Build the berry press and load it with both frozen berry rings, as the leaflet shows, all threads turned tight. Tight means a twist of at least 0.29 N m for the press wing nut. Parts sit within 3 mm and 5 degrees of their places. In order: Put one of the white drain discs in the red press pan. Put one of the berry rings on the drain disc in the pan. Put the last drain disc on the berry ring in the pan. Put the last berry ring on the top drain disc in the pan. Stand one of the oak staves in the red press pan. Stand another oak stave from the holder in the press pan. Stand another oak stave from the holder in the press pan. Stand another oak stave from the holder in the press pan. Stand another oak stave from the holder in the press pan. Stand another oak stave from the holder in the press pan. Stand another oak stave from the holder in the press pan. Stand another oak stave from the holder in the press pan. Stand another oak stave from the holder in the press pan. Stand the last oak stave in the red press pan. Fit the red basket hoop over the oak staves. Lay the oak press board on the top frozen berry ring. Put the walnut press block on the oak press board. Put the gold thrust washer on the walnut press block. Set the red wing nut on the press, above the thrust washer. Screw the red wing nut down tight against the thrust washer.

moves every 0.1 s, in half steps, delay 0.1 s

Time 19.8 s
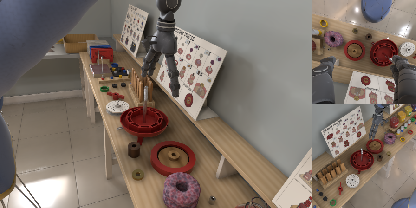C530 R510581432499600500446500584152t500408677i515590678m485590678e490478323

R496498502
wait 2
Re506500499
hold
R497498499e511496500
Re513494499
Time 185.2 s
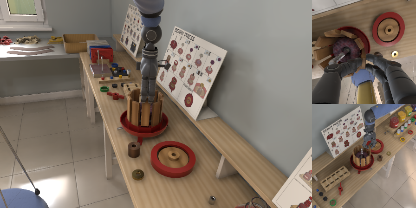C530 R499612455499600498508498400007t500484676i515513678m485513678e480477361

R496526502499500498500
R497528499
R496526500e505534498
R496516500
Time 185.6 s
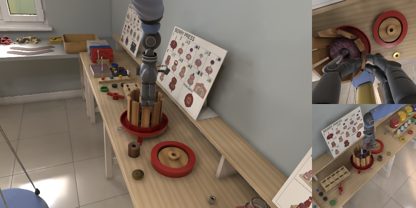C530 R500619455500600497508497400007t500484676i515513678m485513678e482480363

hold
hold
Rt500509497i500492497m500492497
R496498502t500503499i500497499m500497499
Rt500499500i500501500m500501500
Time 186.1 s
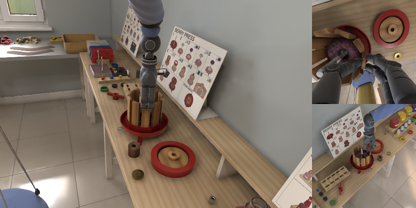C530 R500621455500600498508498400007t500484676i515513678m485513678e482483362

R496494502t500498500i500502500m500502500
R496474502500502500500t500497500i500503500m500503500
R501450497t500496500i500504500m500504500
R522442475500506500500t500487500i500513500m500513500
R543452450500508500500t500480500i500520500m500520500
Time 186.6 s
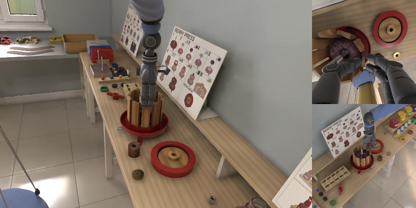C530 R500616455500600498507498400014t500481676i515517678m485517678e481481360

R559478432500510500500t500474500i500525500m500526500e487496451
R566504427500510500500t500473500i500528500m500528500
R567524429500508500500t500472500i500528500m500528500
R563536430500508500500t500475500i500529500m500528500
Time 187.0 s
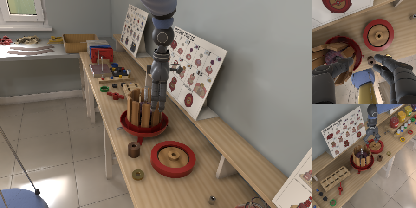C530 R512611442500600499500499400065t500454677i515542679m485542678e478479349

R556550438499508498500t500473500i500527499m500528499e499546472
R548562446499508498500t500473500i500522500m500528500e501562478
R537578455499510498500t500478500i500517500m500522499
R527588466501510497500t500489500
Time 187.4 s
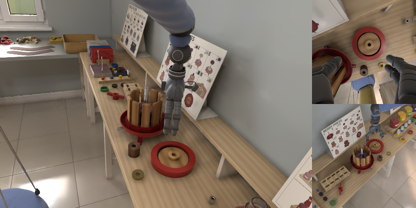C530 R524620429499600499495499400125t500425677i515572679m485573679e478488343

R517592479501508497500t500496499i500509499
R508592488501506497500i500506499
R501574497501504497500
R498552501t500499500
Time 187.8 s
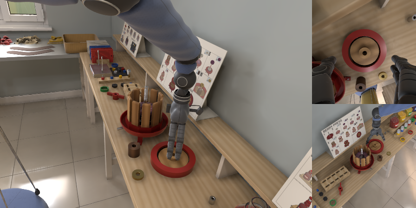C530 R530642422499600499488499401152t500409677i515589678m485590678e479500344

R495526502t500499500
hold
hold
hold
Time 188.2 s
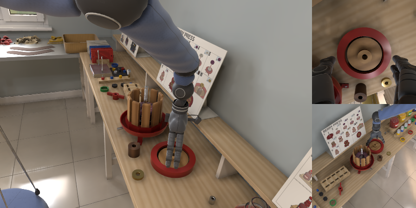C530 R530650422500600499487499401152t500408676i515591678m485590678e479504345

hold
Rt500495498i500505498m500505498
Rt500486492i500514493m500514493
Rt500478485i500522486m500523486
Rt500478483i500523485m500523485
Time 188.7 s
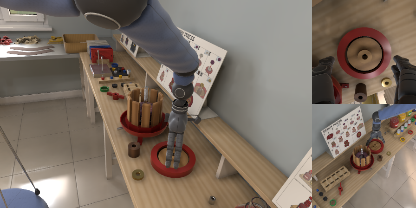C530 R530650422500600499487499401152t500406675i515593677m485593677e479504345

Rt500485487i500516488m500516488
hold
hold
hold
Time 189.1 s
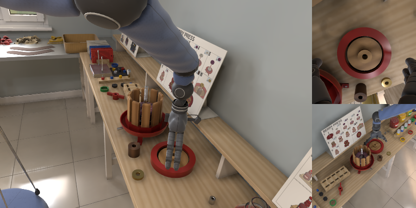C530 R530650422500600499487499401152t500382657i515617661m485617661e479504345

R501516497500502500500e507508515
R503536497e507520521
R501544497
R497540499
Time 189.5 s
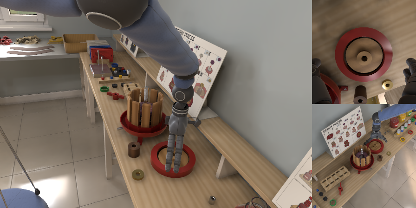C530 R531653422500600499486499401152t500381656i515618661m485617661e480505347

R497534499
R496528500
R498514501
hold
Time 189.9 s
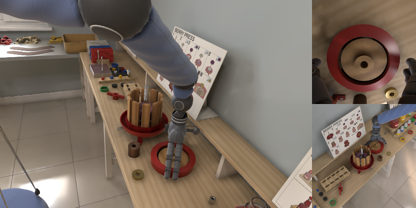C530 R531662422500600499486499401152t500381656i515618661m485617661e481510349

hold
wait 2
Rt500506505i500494503m500494503
hold
Rt500506505i500494503m500494503
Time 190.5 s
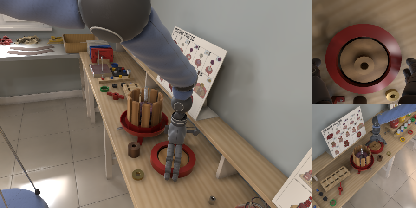C530 R531663422500600499486499401152t500382657i515616661m485616661e481511350

Rt500505504i500495504m500495504
Rt500504503i500495504m500495504
Rt500504503i500495504m500495504
Rt500503503i500494504m500494504
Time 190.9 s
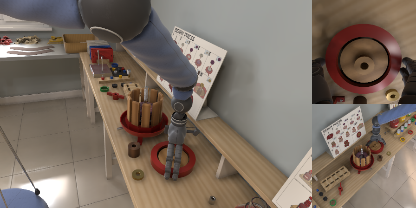C530 R531663422500600499486499401152t500389663i515609666m485609666e481511350

Ri500495504m500495504
Rt500503503i500495504m500495504
Rt500505503i500496503m500496503
Rt500506504i500499500m500500499
